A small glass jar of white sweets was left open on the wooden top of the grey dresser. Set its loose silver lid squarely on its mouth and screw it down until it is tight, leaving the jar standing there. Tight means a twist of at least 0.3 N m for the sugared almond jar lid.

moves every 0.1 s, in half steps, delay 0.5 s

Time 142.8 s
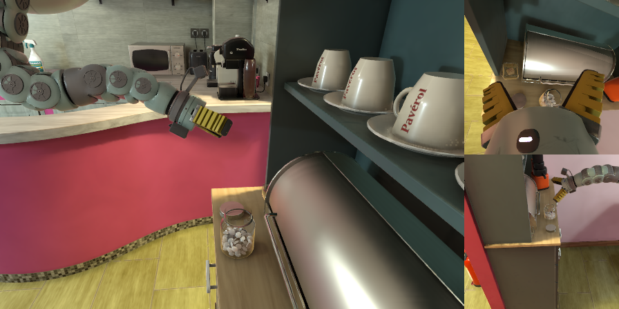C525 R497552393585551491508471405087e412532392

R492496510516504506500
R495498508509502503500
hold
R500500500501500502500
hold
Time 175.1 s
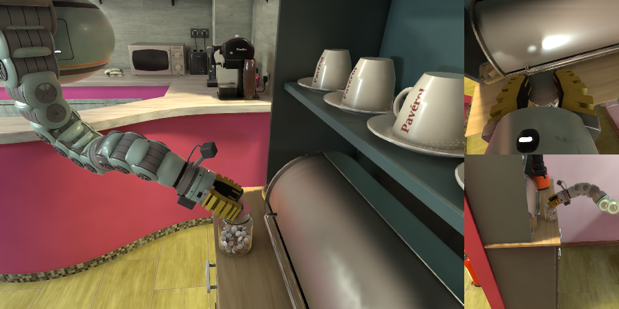C525 R504583371588548497496500400038e426570398

R480562513503508515500
R481562515503508515500
R482564516501508516500
R482564516503508515500
R482564516503508515500
R483564518503508515500
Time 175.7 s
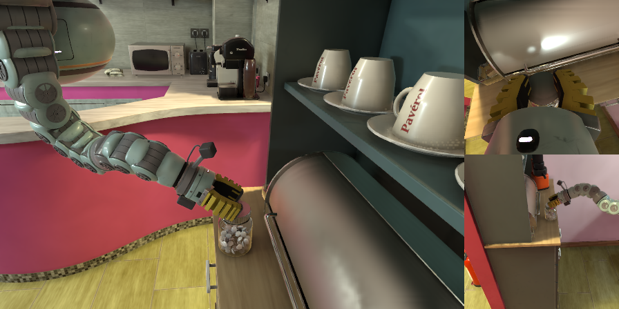C525 R504583371588547493493500400038e426570400

R481564519503508515500
R481564519503508515500
R483564518503506515500
hold
R483564518505500516500
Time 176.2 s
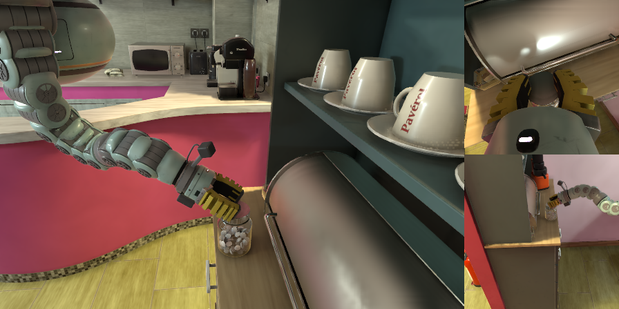C525 R503583370587547485483500401038e426570404

hold
R484564520503500515500
R484564520503500515506
hold
hold
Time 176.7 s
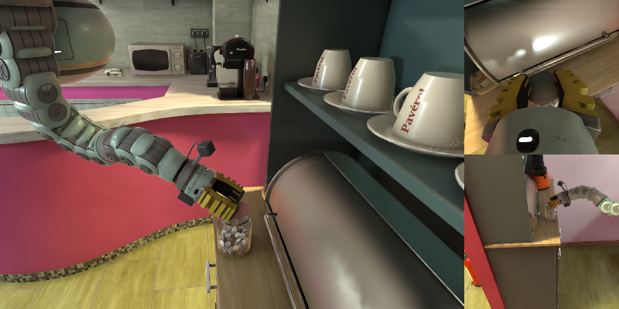C525 R503583370586547480478500402038e426569406

hold
R484566520504500514500
R482566521504502514500
R482566521505504516500
R484566520505506516500
R484566520505506516500
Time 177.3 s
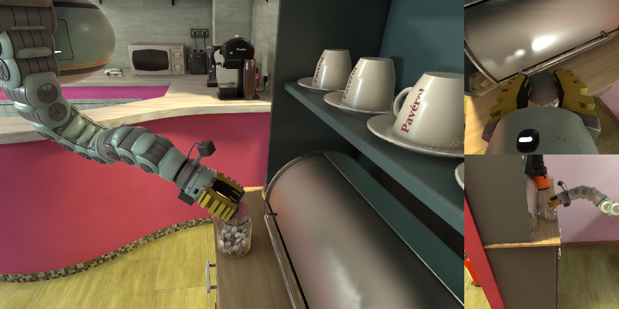C525 R503583370586547479477500403038e426569407

R482566521504504514500
R482566521504502514500
R482566521505502516500
hold
hold
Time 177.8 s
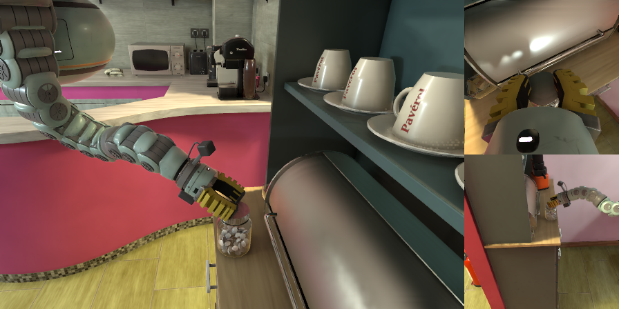C525 R503583370584547474471500404038e427567410

R488550518505498516510
R494536516
R500518512
R503504508
R503500505502498503492e507502488
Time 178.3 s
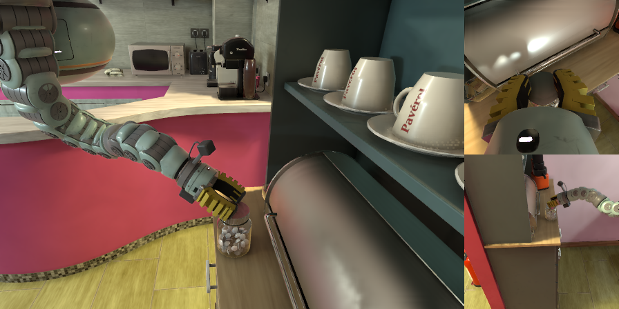C525 R503583370584547472468500405038e427567411

R502500499501500502491e494512480
Re489516476
R500500500500500500500e489516476
Re489514476
Re489512476
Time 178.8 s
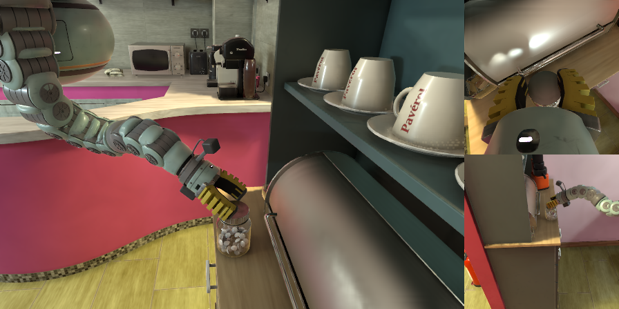C525 R504582371581553474470500405050e431565410

R500502500e490512473
Re490510473
Re492508472
Re490506470
R500500500500500500540e490504470
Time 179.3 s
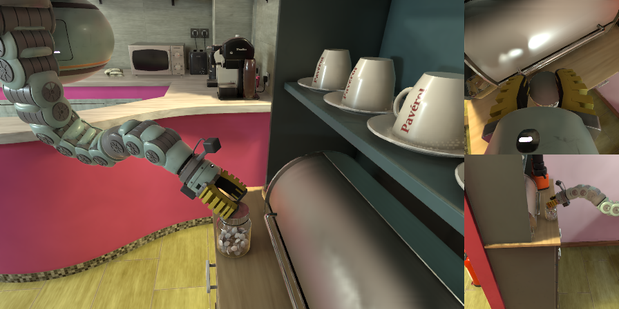C525 R504582371581553474469500405043e428569403

R500494500500500500540e496500479
R499484498500500500540
R490470492500500500540
R476458482500500500536
R463460472
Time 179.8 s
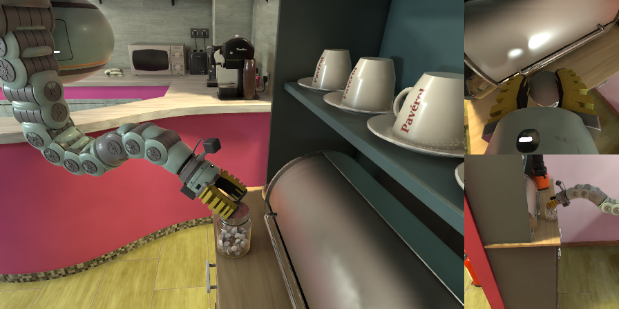C525 R504582371581553474469500405043e426571395

R454470465e472492471
R455480467
R463484472
R476486477499500498500e476496466
R486492485e467490438
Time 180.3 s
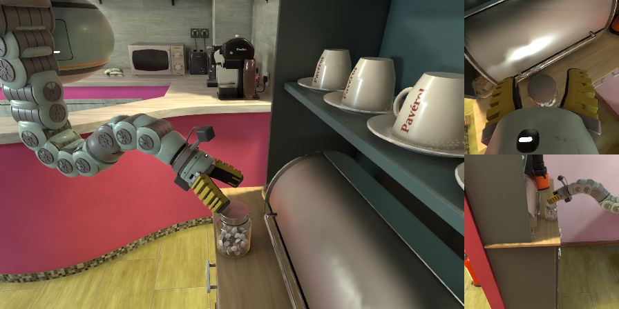C525 R499573368581553474469500405075e424568392

R490502492e473488446
R496504498501500502500e487492475
hold
hold
hold
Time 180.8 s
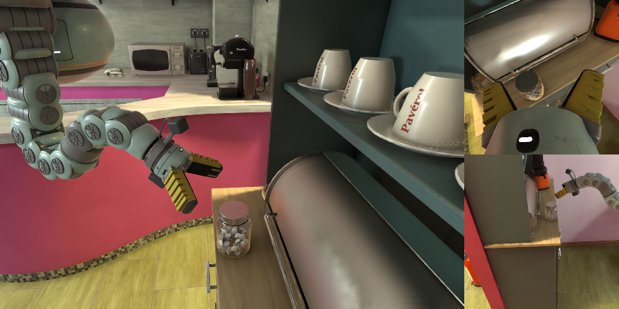C525 R490569361581552474469500405087e416567382

hold
hold
hold
hold
hold
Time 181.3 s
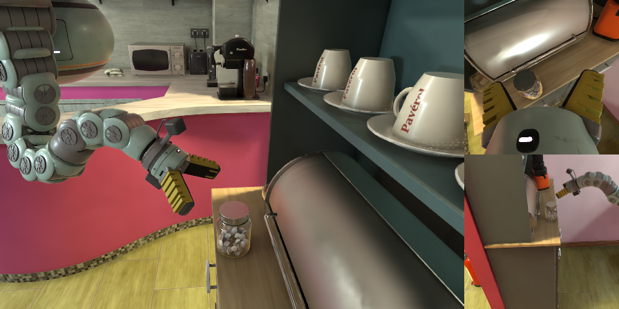C525 R490570361581553474469500405087e414566378

hold
hold
hold
hold
hold
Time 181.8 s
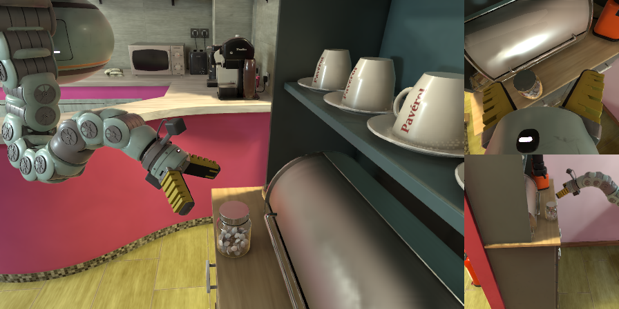C525 R490570361581553474469500405087e414566379

done
